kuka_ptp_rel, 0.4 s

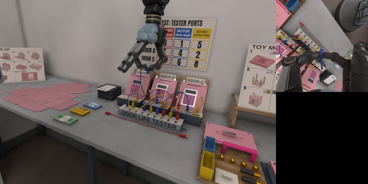R joints -54 40 -23 96 15 55 -156, 589 408 273, -8 -11 -99, -100 -4 9, 5, tips 0 -17 157, 30 107 171, 0 12 160, -30 107 171. Torso joints 590. Base. Camera 375 -188 402, 27 90 -34, 96 -27 5

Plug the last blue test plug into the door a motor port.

PTP_REL {A1 3.82, A2 -3.46, A3 6.74, A4 -1.80, A5 9.13, A6 -2.96, A7 -6.28}
GRIP(0.0)
SET_thumb({thumb_x 0.0, thumb_y 2.8, thumb_z -1.1})
SET_middle({middle_x 0.0, middle_y -4.1, middle_z -2.1})
